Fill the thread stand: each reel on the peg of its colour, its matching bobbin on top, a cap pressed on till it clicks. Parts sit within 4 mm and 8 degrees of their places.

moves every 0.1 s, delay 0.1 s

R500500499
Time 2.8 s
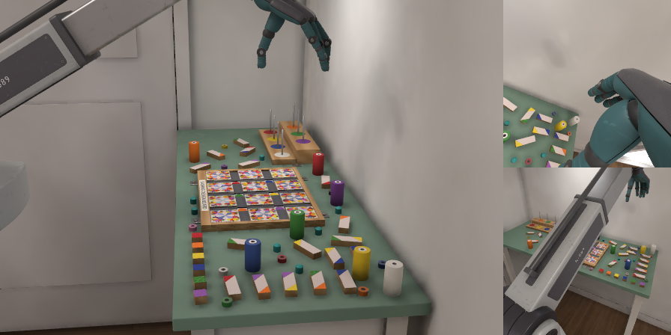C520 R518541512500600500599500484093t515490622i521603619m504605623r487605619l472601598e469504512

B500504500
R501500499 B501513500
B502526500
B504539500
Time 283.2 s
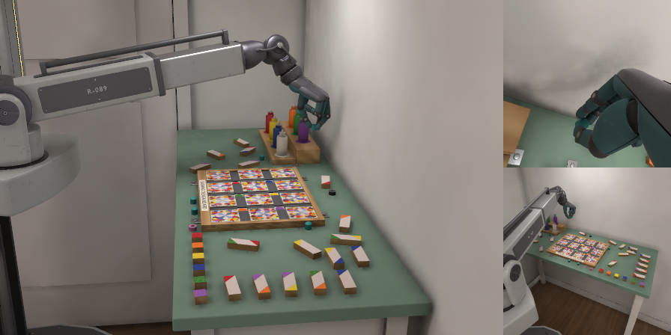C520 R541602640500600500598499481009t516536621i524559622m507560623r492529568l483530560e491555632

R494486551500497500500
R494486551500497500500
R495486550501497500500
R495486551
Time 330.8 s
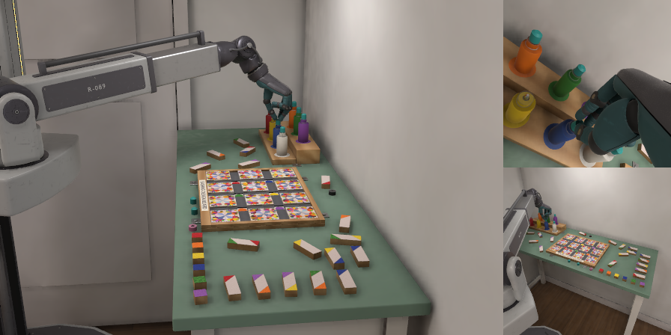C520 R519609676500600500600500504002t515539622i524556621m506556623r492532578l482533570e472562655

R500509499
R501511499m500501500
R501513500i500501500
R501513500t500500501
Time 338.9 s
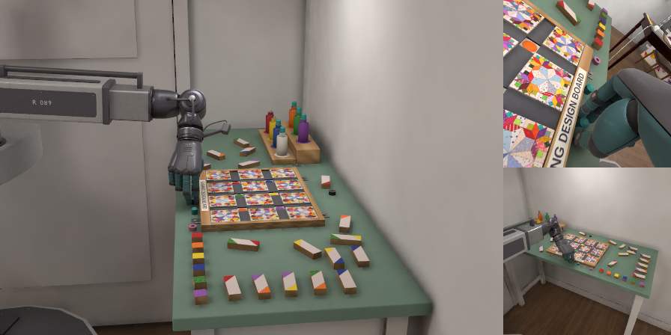C520 R465634575500600500493500400012t515535622i524560622m506563623r491531578l482532570e438583602

Rt501505498i499497499m500498499r500499498l501500499
Rr501499496l501499497
Rl501499496
Rr500499496l501499496
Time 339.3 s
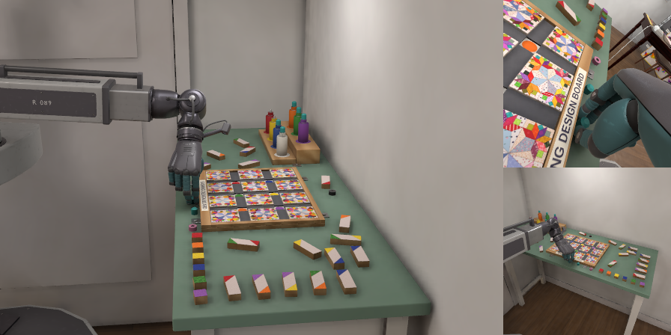C520 R465634575500600500493500400009t515536621i523559622m506561622r492531575l482532567e438583602

Rr500499496
Rr500499496
R500495499t500503499i500497500l501500499
R500487499
R504479506500498500500r500500497l501500499
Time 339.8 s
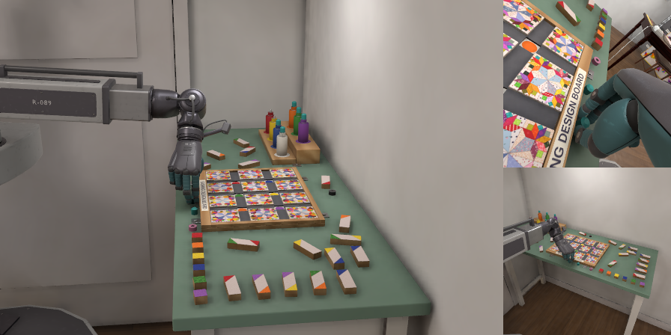C520 R465632575500600500493500400009t515536621i524559622m506561622r492530572l483531564e438580602

R510475519500494500500
R515477531500489500500t500504499m500498500r500500497
R519483541500486500500
R521488546500485500500t501505498i499497499m500497499r500500497l501500499
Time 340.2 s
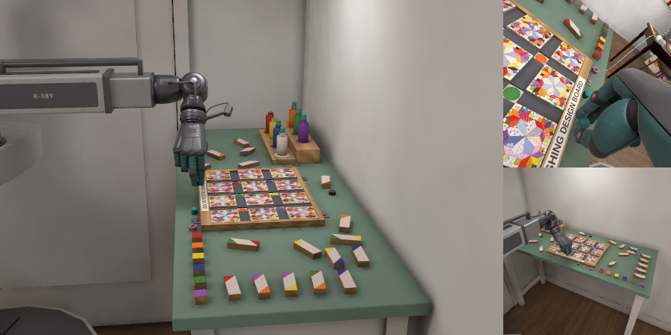C520 R468623583500600500503500400009t515536621i524558622m506561622r492530570l483531563e439574608

R522490547500484500500t501506498r500500497
R522492547501484500500r500500496l501500499
R522492547501484500500
R522492548501484500500
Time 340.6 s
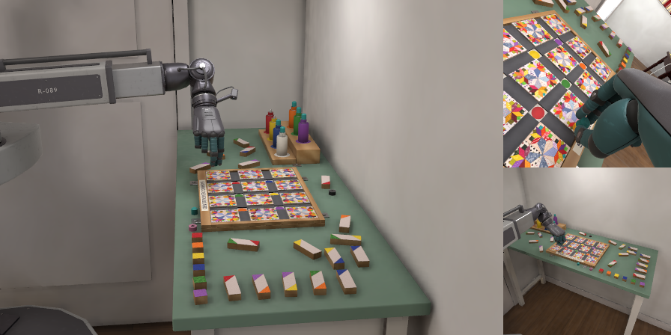C520 R479618607500600499529499404008t515537621i524558622m506561622r492529568l483531561e444569628

R522492547501484500500
R522492547501484500500
R522492547501484500500
R522492547501484500500
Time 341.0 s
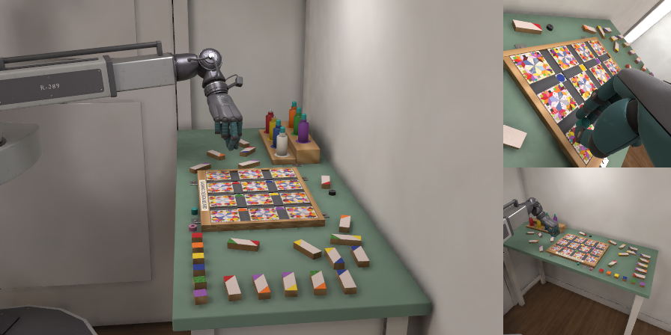C520 R488614629499600499552500414008t515537621i524558622m506561622r492529568l483531560e449566644

R522492547501484499500
R522492547501484499500
R522492548501484500500
R522492548501484500500
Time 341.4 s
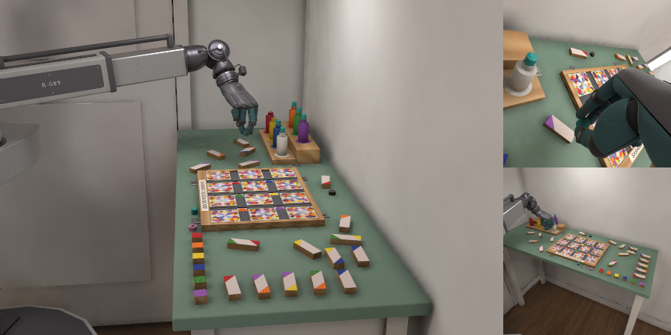C520 R498610651500600499571500429008t515537621i524558622m506561622r492529568l483531560e454562659

R522492547501484500500
R522492547501484499500
R522493547501484499500
R522493547501484500500
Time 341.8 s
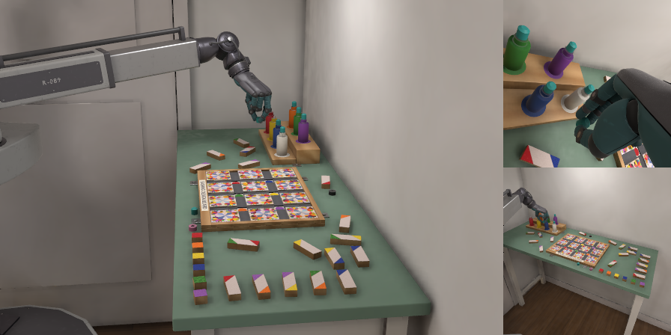C520 R506607670500600499584500446008t515537621i524558622m506561622r492529568l483531560e459560669

R523494547501484500500
R520498541501486500500
R515504532501489500500
R510505519501493499500
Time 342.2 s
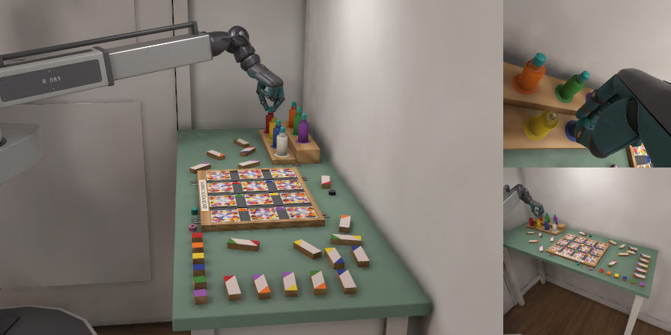C520 R515605690499600499594500467008t515537621i524558622m506561622r492529568l483531560e467558683

hold
hold
R500500498501500500500
hold
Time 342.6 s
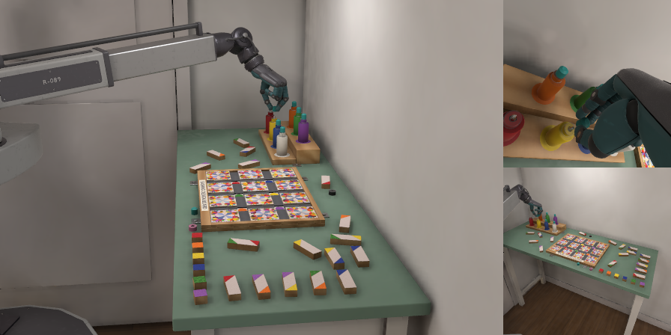C520 R517606696500600500596500473008t515537621i524558622m506561622r492529568l483531560e469559686

hold
R500503500
R500506501
R500507501
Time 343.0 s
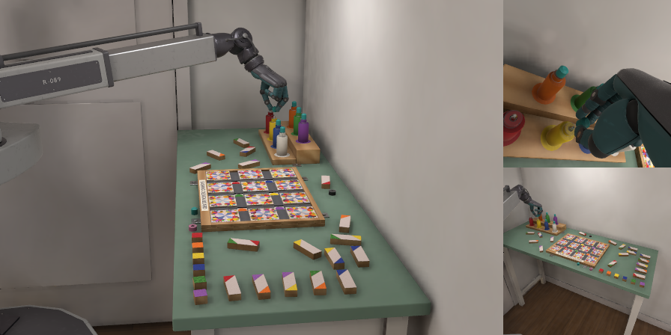C520 R517607696500600500596500473008t515537621i524558622m506561622r492529568l483531560e468560686

R500507501
R501507500
R501507499
hold
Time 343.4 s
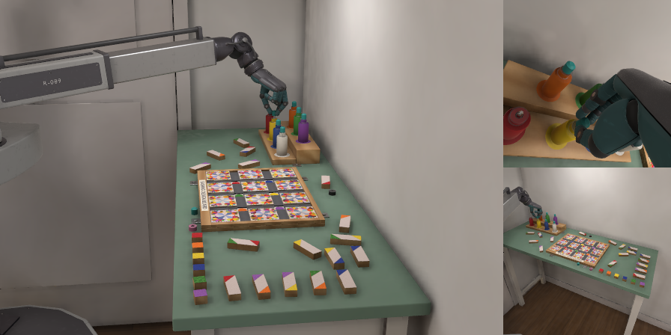C520 R517611697500600500596500473008t515537621i524558622m506561622r492529568l483531560e469563686

R500501499
hold
hold
Rt500504499i500498500l501500500
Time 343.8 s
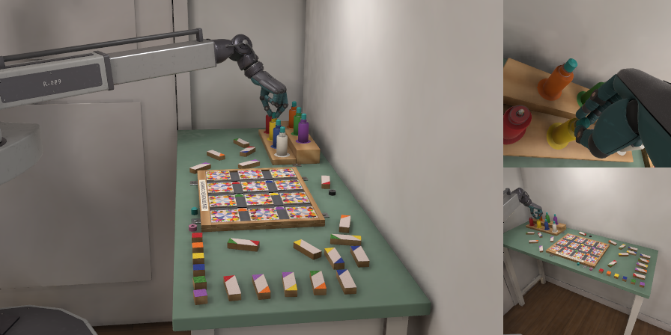C520 R517611697500600500596500473008t515537621i524558622m506561622r492529568l483531560e468563686

Rt500501500i500499500m500499500r500500499l501500500
Rt500499500i500501500m500501500r500500501l500500501
Ri500501500r500500501l500500501
Rt500499500i500502500m500501500r499500500
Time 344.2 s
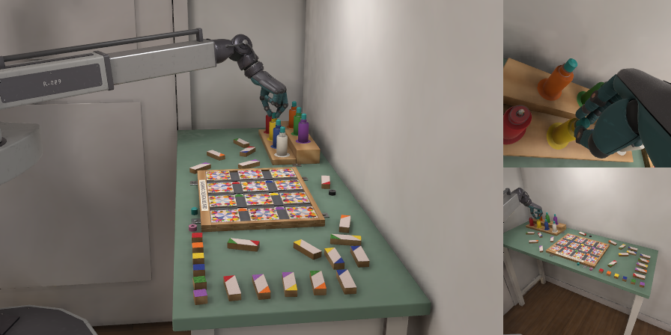C520 R517611697500600500596500473010t514535622i524559622m506562623r493529568l483531560e468563686

Rt500499500i500503500m500501500r500500499
Rt500497500i500504500m500503500
Ri500502500
Rt501496500i500501500r500500502l500500502
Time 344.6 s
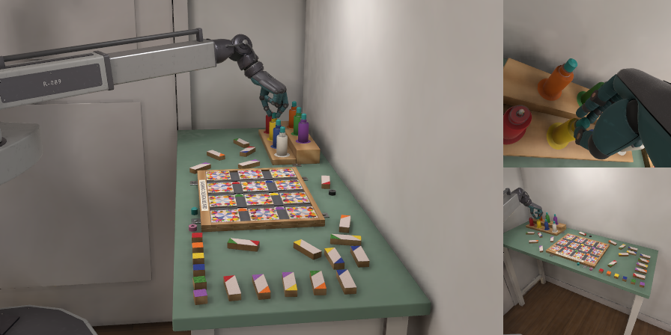C520 R517611697500600500596500473014t514534621i524562623m506564622r493529568l483531561e468563686

Rt501497500i500502500m500501500r499500503l500501506
Rt501497500i500503500m500501500l500501505
Rr499501503
Ri500502500r500501503l500501502
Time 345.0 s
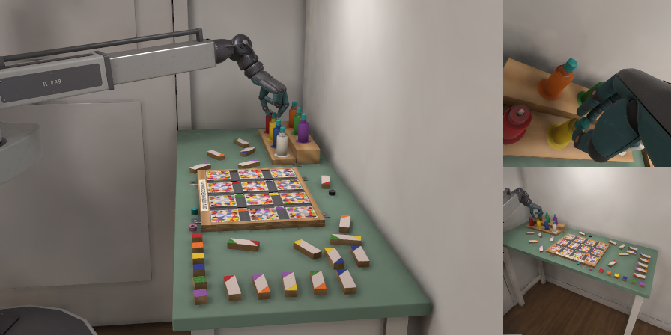C520 R517611697500600500596500473020t515530621i524564623m506565622r492530572l482531565e468563686

Rr500501503l500501502
Rr500501503l500501502
Rr499501503l500501502
Rl500501504
R500498499m500499500l500500504
R500490498t500504500i500497500m500496500r500500501
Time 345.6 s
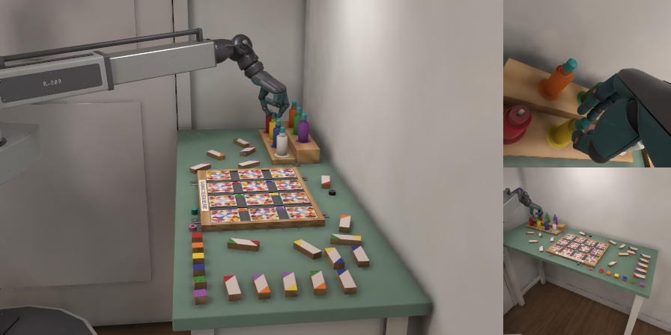C520 R517611697500600500596500473021t515529621i524566623m506566622r491531577l482533569e468563686

R499482497
R500482497i500496500m500496501
R500488498t500503500i500496499m500496500
Rt500503500m500496500
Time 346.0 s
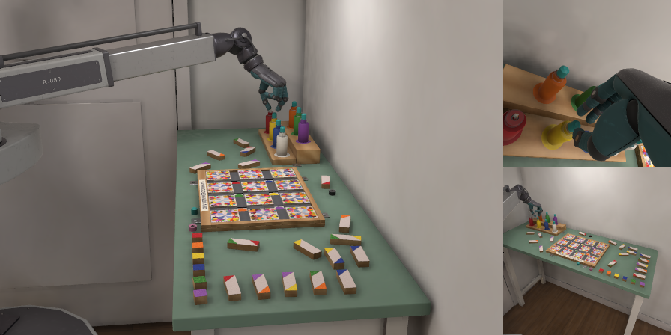C520 R517605696500600500596500473015t515533621i524563623m506562623r491532579l482532570e468558686

R501498499i500497500m500495500
R501499499t500503500i500500501
Rt500503500
Rt500503501i500499500
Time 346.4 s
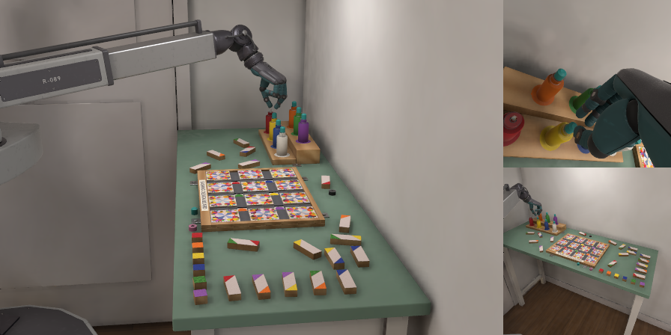C520 R517604696500600500596500473007t515536621i524560622m506557623r491532579l482532570e468557686

Rt500501500m500498499
R500504499m501500500
R500511500t500502500i500499500m500499500
R500514501t501511496i499495499m500495498r500499497l501500498
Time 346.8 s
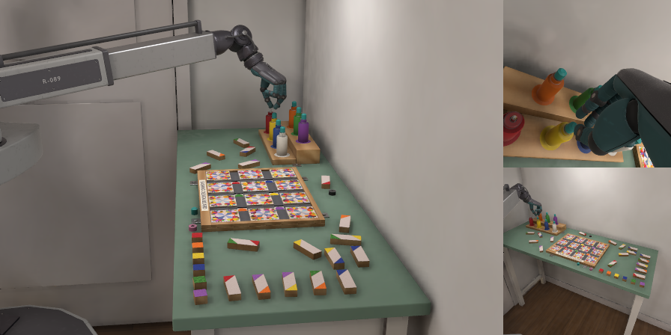C520 R517605696500600500596500473004t516538622i524559622m506555623r491532579l482532570e468558686

R501512500t499500500i500499500m500501500r500500499l500501500
R501509499t499499501i500499500
R500511500t499495502l500500502
R500513501t499496502m500504502
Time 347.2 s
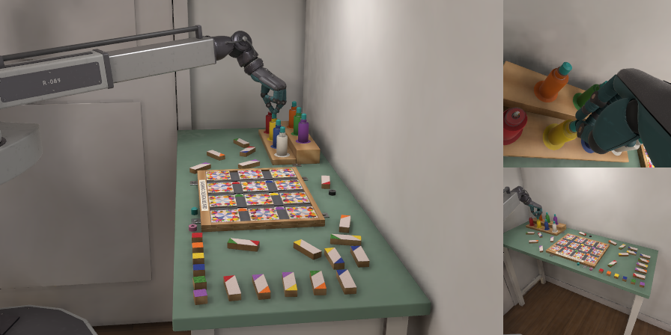C520 R517609696500600500596499473000t516542621i524557622m506553621r491531578l482532570e468562686

R499515501t499496501m500505503
R499516501
R500516501m501506504
R501509501t501498501m501504502
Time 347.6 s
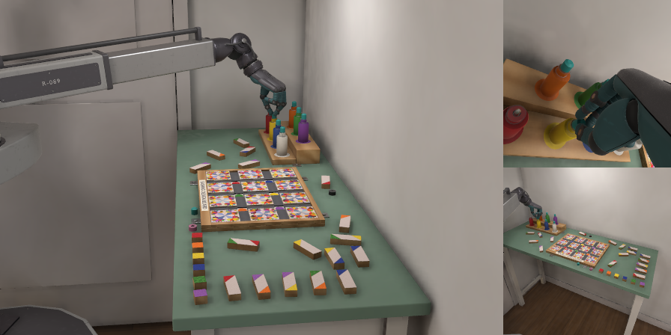C520 R517610696501600500596499473002t514540621i524558622m506555622r491532578l482532570e468563686

R500500501t501505499i499496499m500499500r500499498l501500499
R500491500t502506498r500499496l501500497
R500483499i499496499m500498499
R500482498t501505498i500497499m500497498r500499496l501499496
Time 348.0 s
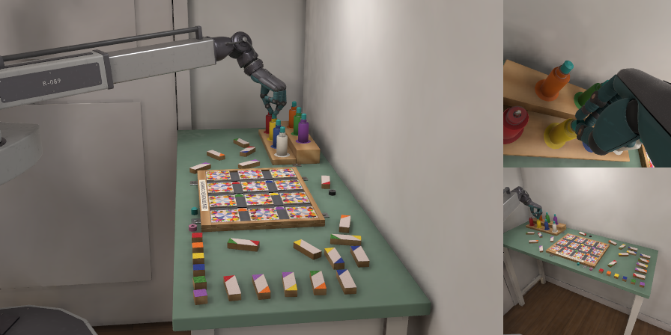C520 R517608696500600500596500473000t515543620i523555621m506555622r491531577l482532568e468559686

Rt500496502i501502501m500501501r500500502l500501502
hold
Rr500501503l500501502
Rl500500502
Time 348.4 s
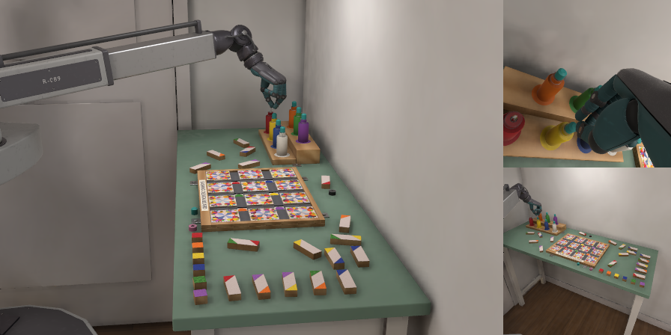C520 R517604696500600500596500473000t515541621i524556621m506555623r491531577l482532568e468557686

hold
R500498497t500498500i500501500m500502500
R497495490500503500500t500494500i500505501m500505500
R493492480500506500500t500491500i500508501m500508500
R488495467500509500500t500491500i500508501m500508500
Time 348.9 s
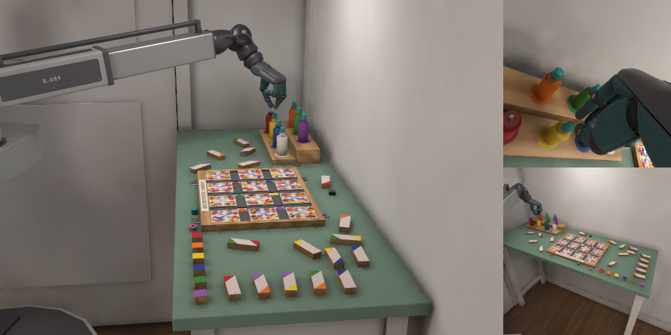C520 R516603694500600500596500471005t515538622i524558622m506558623r491531578l482532570e468556685

R485500457500512500500
R483504453500513500500
R483506451500514501500
R483507452500514501500
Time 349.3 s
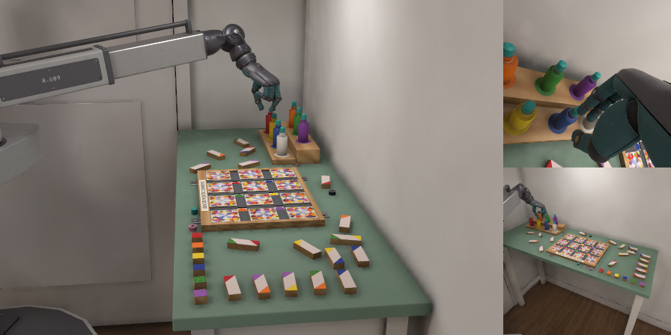C520 R510603677501600500590500455021t515530622i524565623m506565623r491531578l482532570e462556673

R483508451499514500500
R482508452499514500500
R482508452500514501500
R483508452500514501500
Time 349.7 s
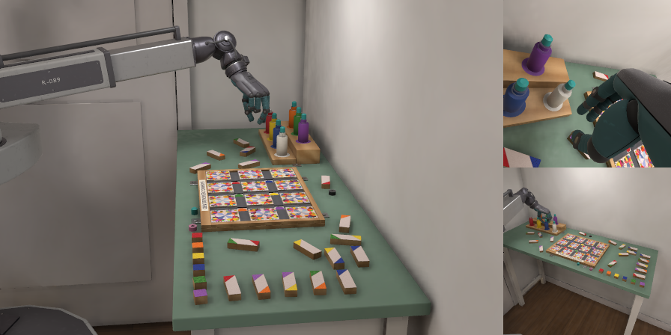C520 R502606656500600500578500437021t515529622i524565623m506566623r491531578l482532570e456559659

R483508450499514500500
R483508451499514500500
R483508452499514501500
R483508452499514501500
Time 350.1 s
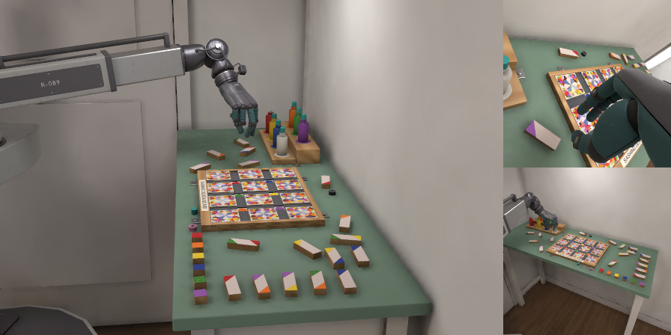C520 R493610632500600500561500421021t515529622i524565623m506566623r491531578l482532570e450563640

R483508452500513500500
R483508452500513500500
R483507452499514501500
R483507451499514501500
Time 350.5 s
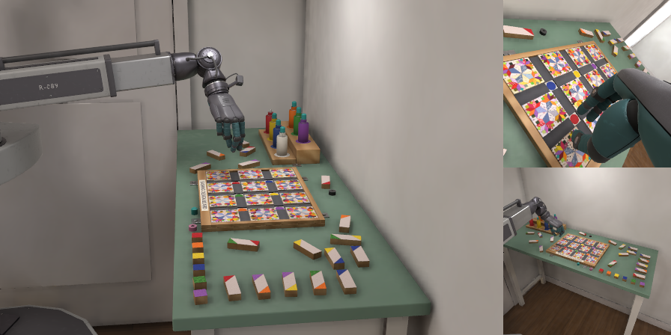C520 R486613613500600501546500411021t515529622i524565623m506566623r491531578l482532570e446566629

R483508451500514500500
R483508452500514500500
R483508452499514501500
R483508452499514501500
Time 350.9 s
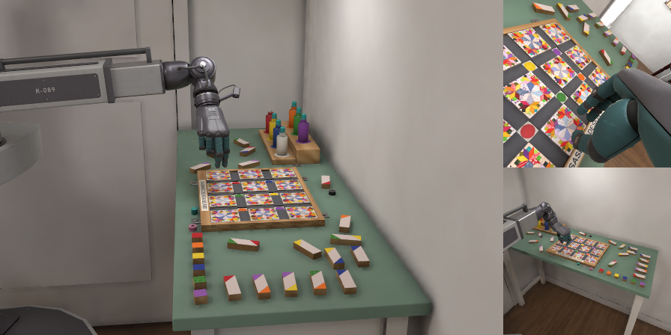C520 R478617589500600501523501403021t515529622i524565623m506566623r491531578l482532570e443569610

R483508452499513500500
R483510453500513500500
R484511456500513500500
R488513465499510500500
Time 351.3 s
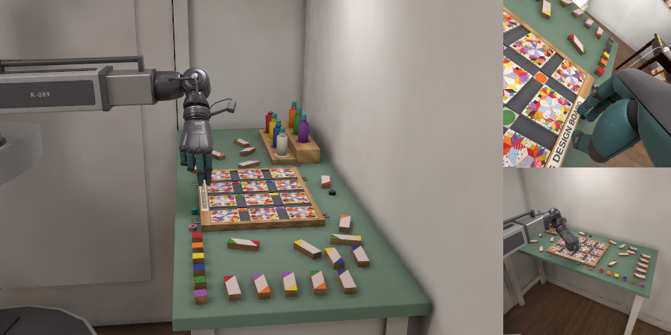C520 R471621571500600501505501400021t515529622i524565623m506566623r491531578l482532570e441572597

R492513476499507501500
R497507488
R500502496
hold
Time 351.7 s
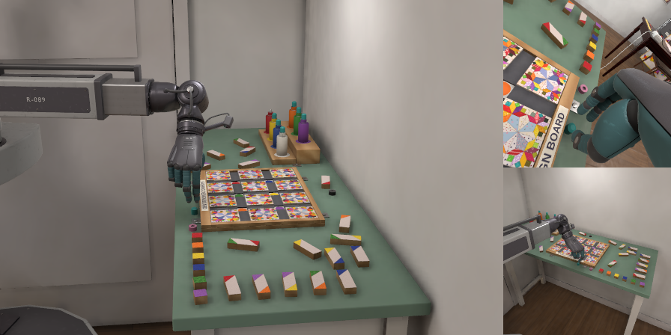C520 R467625560500600500494500400021t515529622i524565623m506566623r491531578l482532570e440576589

hold
R500511500
R500520499
R501519499
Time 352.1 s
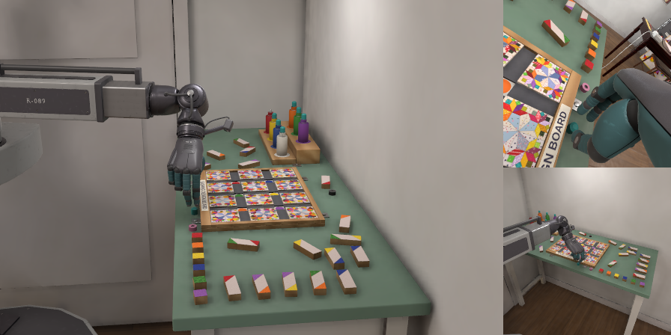C520 R467630560500600500494500400021t515529622i524565623m506566623r491531578l482532570e440579589

R501514499
R500507500
Ri500501500
hold
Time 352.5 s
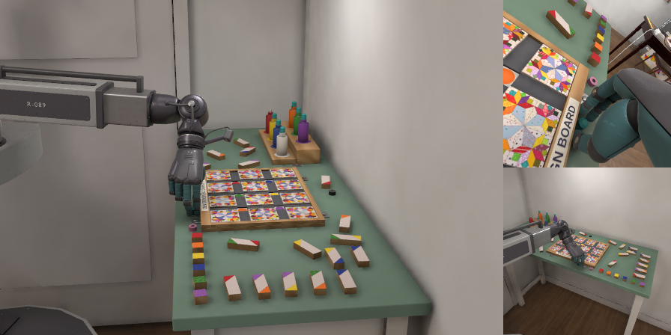C520 R467634560500600500494500400021t515529622i524566623m506566623r491531578l482532570e440582589

R501500499
Rt500502500i500499500m500498500
Rt500505500i500496500m500494500
hold
Rt500504500i500495499
Rt500501500i500498500
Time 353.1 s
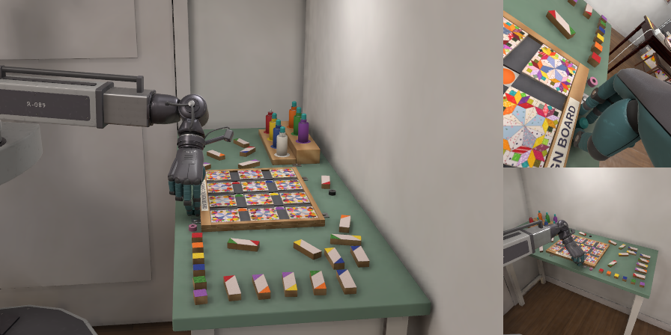C520 R467634560500600500494500400014t515533622i524564623m506560623r491531578l482532570e440582589

Rt500504498i499496499m500497498r500499497l501500499
Rt500503499i499498500m500497499r500499496l501500497
Rl501499496
Rr500499496
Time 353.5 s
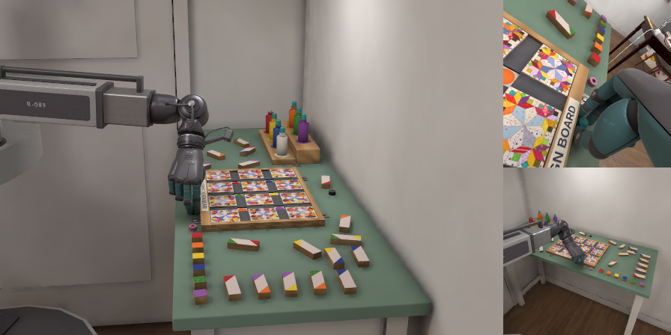C520 R467634560500600500494500400010t516535621i523561623m506559622r491531577l482532569e440582589

Ri500499500r500499496l501500497
Rt500503499i500498500m500497499r500499496l501500498
R500499499
R500492499r500500497
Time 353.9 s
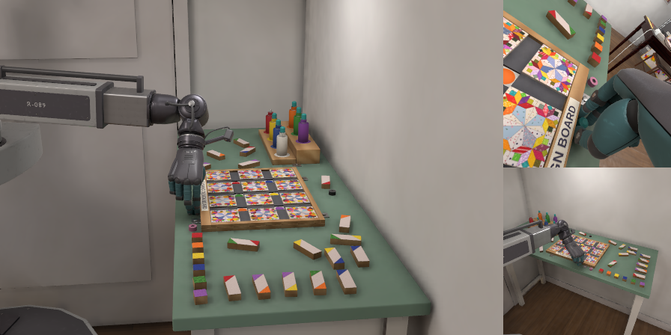C520 R467633560500600500494500400009t516535621i523561622m506559623r492530572l483531564e440582589

R501483502
R505477513500496499500t499503499
R509475525500492500500
R512480537500489500500
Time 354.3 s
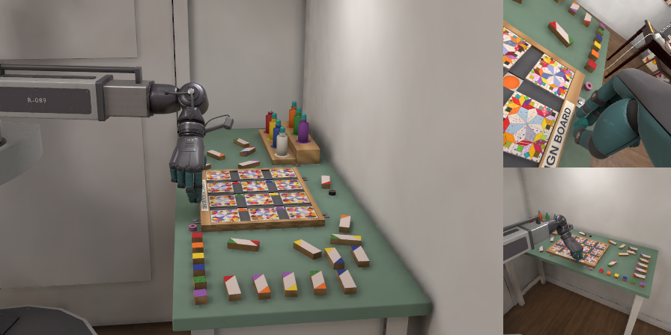C520 R469624566500600500500500400009t515535621i523560622m506559623r492530571l483531564e440575594

R515486546500486500500t500505499m500496499r500500497l501500499
R516490549500485500500i500499500
R516492550501485500500t500506498r500500496l501500498
R516493549501485500500i500498499m500495498r500500496
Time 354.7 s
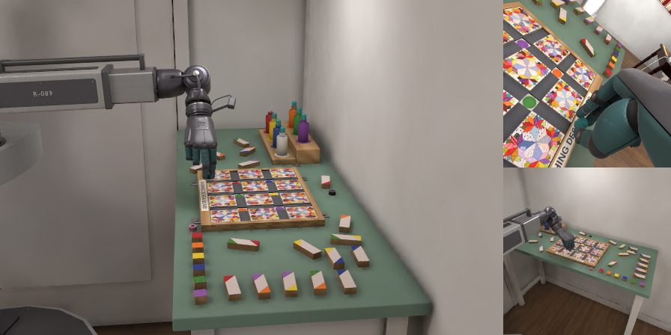C520 R475619587500600499521499402009t515536621i523560622m506559623r492530570l483531562e441570610

R517493549501485500500l501500499
R517493549501485500500
R516493550501485500500
R516493549501485500500
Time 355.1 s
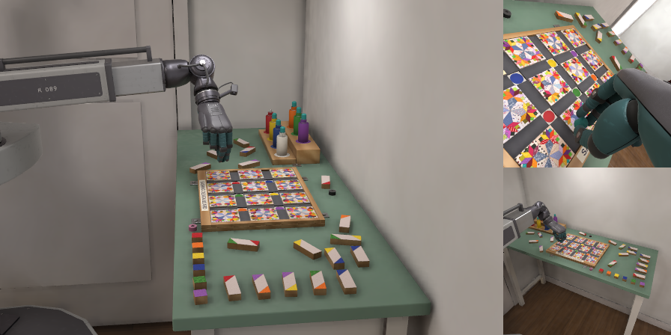C520 R481616607500600499541499409008t515536621i524560622m506558623r492530568l483531560e442568623

R516493548501485500500
R516493548501485500500
R516493549501484499500
R516493549501484499500
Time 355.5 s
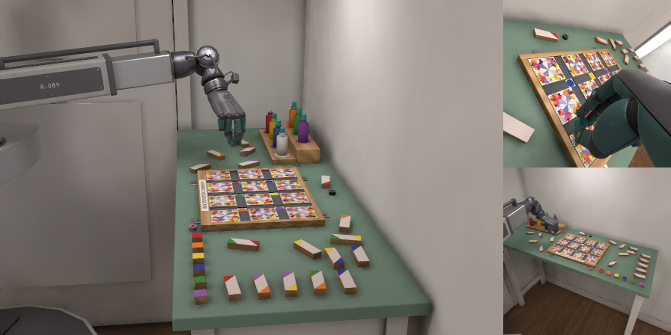C520 R488613629500600499561500421008t515536621i524560622m506558623r492530568l483531560e445565638

R516492549501485500500
R516492548501486500500
R516493548501485500500
R516493549501485500500
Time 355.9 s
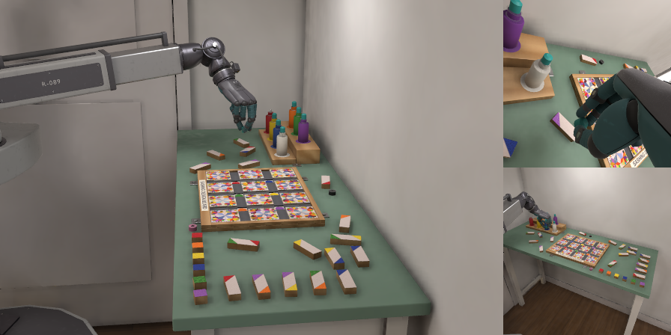C520 R495609652500600499577500437008t515536621i524560622m506558623r492530568l483531560e448562653

R517493549501485500500
R516493548501485500500
R516492549501485500500
R516492548501485499500i500499500m500494497r499500498
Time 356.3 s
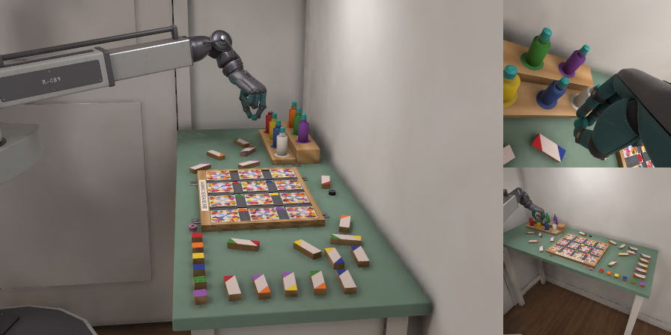C520 R503606677499600499591500459008t515536621i524560622m506558623r492530568l483531560e455559672

R517492548501485499500
R517493549501485500500
R516494549501485500500
R516497548501485500500
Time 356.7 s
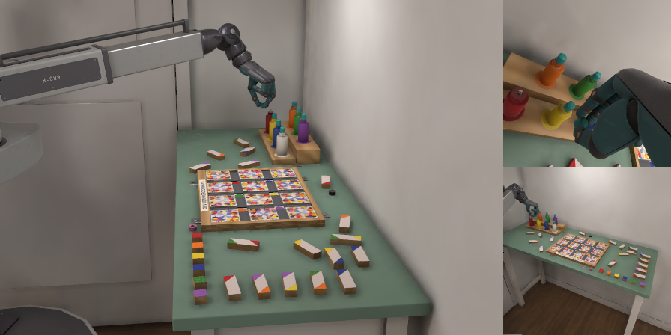C520 R509602699500600499598500481008t516536621i524560622m507558623r492529568l483531560e461556687

R515501546501485500500
R512508534501489500500
R508513521501493500500
R505509509
